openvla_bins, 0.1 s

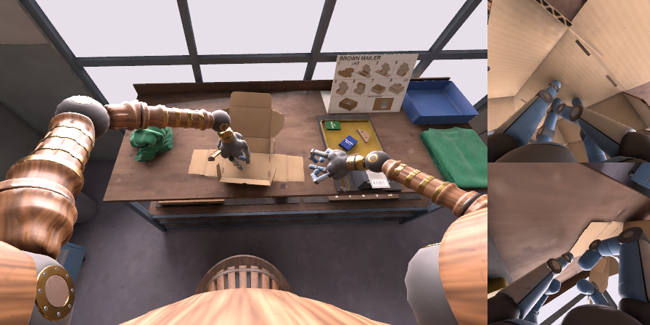R 327 19 1015, -61 8 79, -62 -67 -41, 14, tips 0 0 179, 34 0 132, 0 34 132, -34 0 132. L -22 -9 1035, 25 52 82, -97 6 26, 0, tips 0 -28 160, 31 -7 190, -1 -37 190, -29 -5 189. Base. Head -2 59. Camera 910, 0 -52 -85

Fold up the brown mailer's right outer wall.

127 129 131 128 128 128 18 128 128 128 128 128 128 128 128 128 128 128 128 128 128 128 128 128 128 0 128 128 128 125 128 127 128 128 128 128 128 128 128 128 128 128 128
